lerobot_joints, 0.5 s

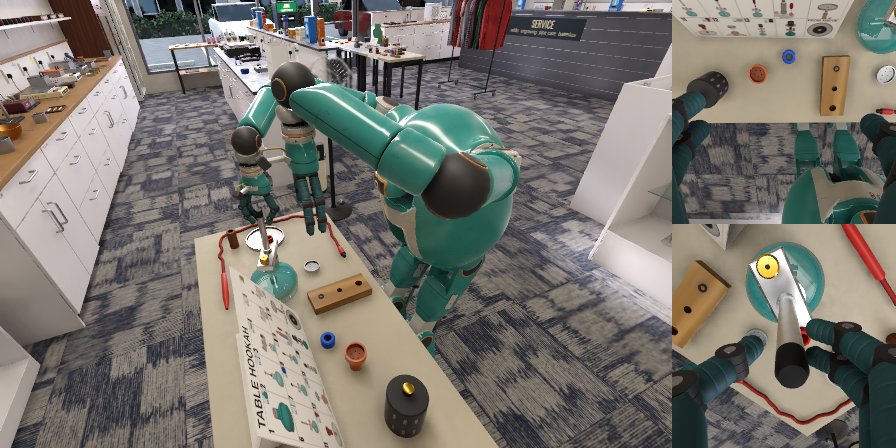R joints 120 49 -101 86 113 -75 100, 523 -103 298, 1 0 -100, 72 -69 1, 30, tips 0 -24 145, 12 24 146, -12 23 147. L joints 113 60 -62 92 -71 111 -33, 461 166 467, 0 3 -100, -9 -100 -3, 113, tips 0 66 146, 12 -64 147, -12 -64 147. Torso joints 463. Base. Camera 614 698 818, -30 -76 -58, -92 40 -4
{"right_j1.pos": 120.0, "right_j2.pos": 48.5, "right_j3.pos": -100.7, "right_j4.pos": 86.0, "right_j5.pos": 113.4, "right_j6.pos": -75.0, "right_j7.pos": 100.0, "right_grip.pos": 24, "right_thumb_x.pos": 0.0, "right_thumb_y.pos": -23.9, "right_thumb_z.pos": 145.5, "right_index_x.pos": 11.5, "right_index_y.pos": 23.6, "right_index_z.pos": 146.3, "right_middle_x.pos": -11.5, "right_middle_y.pos": 22.8, "right_middle_z.pos": 146.9, "left_j1.pos": 113.3, "left_j2.pos": 60.1, "left_j3.pos": -62.0, "left_j4.pos": 92.0, "left_j5.pos": -71.1, "left_j6.pos": 111.1, "left_j7.pos": -32.8, "left_grip.pos": 90, "left_thumb_x.pos": 0.0, "left_thumb_y.pos": 66.0, "left_thumb_z.pos": 145.9, "left_index_x.pos": 11.5, "left_index_y.pos": -64.2, "left_index_z.pos": 147.0, "left_middle_x.pos": -11.5, "left_middle_y.pos": -64.2, "left_middle_z.pos": 147.0, "t1.pos": 462.6, "forward.pos": 0.0, "left.pos": 0.0, "turn_left.pos": 0.0}

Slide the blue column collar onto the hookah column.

{"right_j1.pos": 124.7, "right_j2.pos": 52.8, "right_j3.pos": -98.6, "right_j4.pos": 82.7, "right_j5.pos": 117.1, "right_j6.pos": -82.9, "right_j7.pos": 94.5, "right_grip.pos": 41, "right_thumb_x.pos": 0.0, "right_thumb_y.pos": -34.9, "right_thumb_z.pos": 145.5, "right_index_x.pos": 11.5, "right_index_y.pos": 33.6, "right_index_z.pos": 146.3, "right_middle_x.pos": -11.5, "right_middle_y.pos": 33.8, "right_middle_z.pos": 146.9, "left_j1.pos": 110.2, "left_j2.pos": 58.0, "left_j3.pos": -73.6, "left_j4.pos": 104.1, "left_j5.pos": -78.2, "left_j6.pos": 100.6, "left_j7.pos": -45.1, "left_grip.pos": 64, "left_thumb_x.pos": 0.0, "left_thumb_y.pos": 52.6, "left_thumb_z.pos": 145.6, "left_index_x.pos": 11.5, "left_index_y.pos": -42.9, "left_index_z.pos": 146.7, "left_middle_x.pos": -11.5, "left_middle_y.pos": -42.9, "left_middle_z.pos": 146.7, "t1.pos": 462.1, "forward.pos": 0.1, "left.pos": 0.1, "turn_left.pos": 0.0}
